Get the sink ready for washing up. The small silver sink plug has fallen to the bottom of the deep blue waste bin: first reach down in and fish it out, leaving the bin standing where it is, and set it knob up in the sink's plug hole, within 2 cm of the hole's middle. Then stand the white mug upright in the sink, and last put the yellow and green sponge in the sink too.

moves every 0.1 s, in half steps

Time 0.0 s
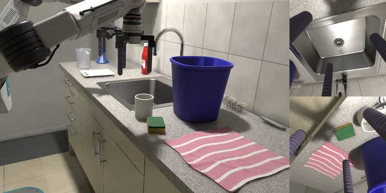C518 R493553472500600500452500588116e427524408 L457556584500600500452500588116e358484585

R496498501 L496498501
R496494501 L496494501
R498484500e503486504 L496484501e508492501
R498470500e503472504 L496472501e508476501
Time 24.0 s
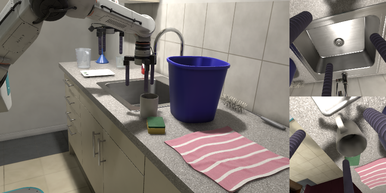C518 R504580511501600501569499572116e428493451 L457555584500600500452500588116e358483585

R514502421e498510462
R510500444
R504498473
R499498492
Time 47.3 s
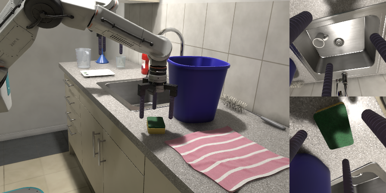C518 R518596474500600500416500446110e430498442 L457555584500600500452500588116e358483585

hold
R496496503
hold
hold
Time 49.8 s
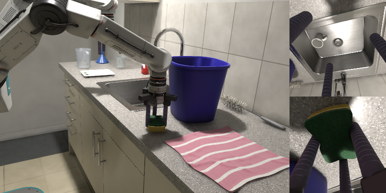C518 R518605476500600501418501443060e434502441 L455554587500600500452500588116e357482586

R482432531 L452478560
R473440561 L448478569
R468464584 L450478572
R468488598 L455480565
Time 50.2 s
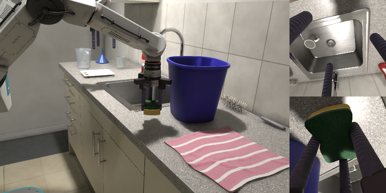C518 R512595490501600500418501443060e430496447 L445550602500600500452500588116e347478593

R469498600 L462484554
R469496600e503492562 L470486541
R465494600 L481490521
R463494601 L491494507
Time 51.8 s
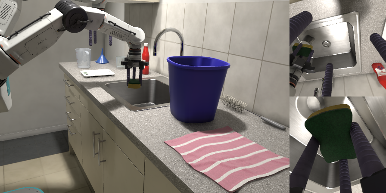C518 R492596581500600500418500443060e430507505 L440547609500600500452500588116e341476597

R483520600e493572588
R485536589
R490562564
R496588537
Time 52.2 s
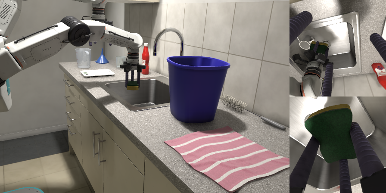C518 R489607599500600500418500443060e428522522 L440548609500600500452500588116e341476597

R500600516
R501602504
R502604500
R502604500
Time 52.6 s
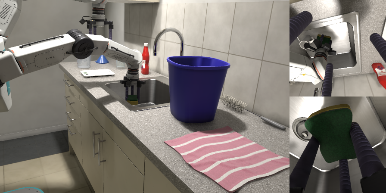C518 R490630601500600500418500443060e431536525 L440547609500600500452500588116e341476597

R500596500
R500586500
R500564498 L498498498
R498544498
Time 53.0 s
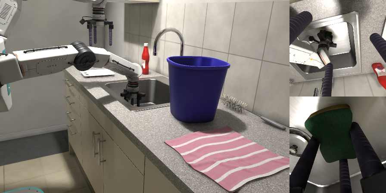C518 R490647601500600500418500443060e432549527 L440548609500600500452500588116e341476597

R498526498
R497516496500500500534
R499506496
hold
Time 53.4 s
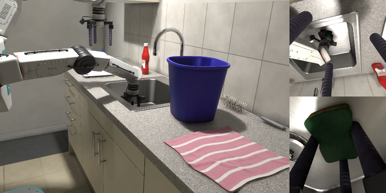C518 R490651601500600500418500443073e432554528 L440547609500600500452500588116e341476597

hold
hold
hold
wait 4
R497498492 L497496496
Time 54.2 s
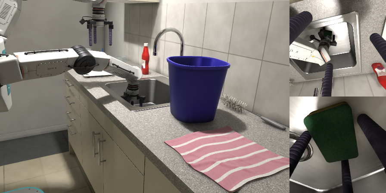C518 R490651601500600500418500443094e432554528 L440547609500600500452500588116e341476597

hold
hold
R495496497 L497498496
hold
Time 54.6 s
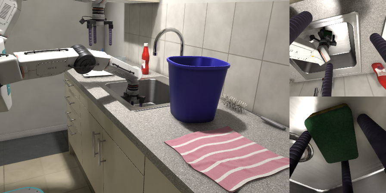C518 R490651601500600500418500443094e433553528 L439547609500600500452500588116e341476597

R497494496
R497474496 L498498498
R497448496
R497422496
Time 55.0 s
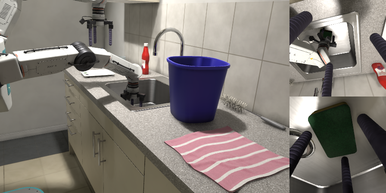C518 R490645601500600500418500443094e433548527 L440547609500600500452500588116e341476597

R497408496
R499400494500500500500
R499400490
R495400481
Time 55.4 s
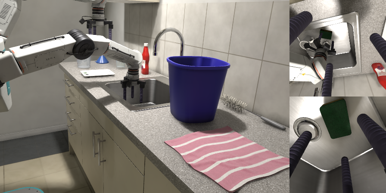C518 R490624600501600500418501443094e432534524 L439547609500600500452500588116e341476597

R493402469
R493408455
R491418443
R492426434e493432451
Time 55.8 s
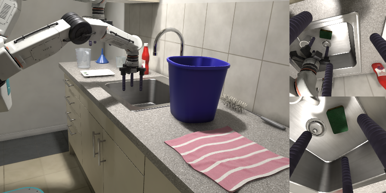C518 R489605591501600501418501443094e431516514 L439547609500600500452500588116e341476597

R492434434e489440453
R492446445
R494462458
R496480476
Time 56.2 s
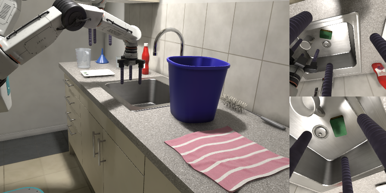C518 R488593580500600501418501443094e429504503 L439547609500600500452500588116e341476597

hold
hold
hold
hold
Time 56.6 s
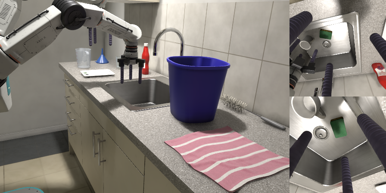C518 R488592579500600500418500443094e429504503 L440547609500600500452500588116e341476597

hold
hold
hold
hold
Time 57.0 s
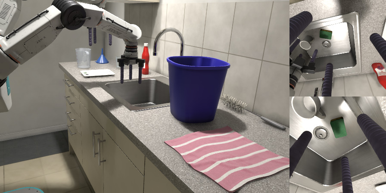C518 R488592579500600500418500443094e429504503 L439547609500600500452500588116e341476597

hold
hold
hold
hold
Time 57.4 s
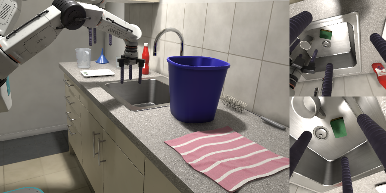C518 R488592579500600500418500443094e429504503 L439547609500600500452500588116e341476597

done
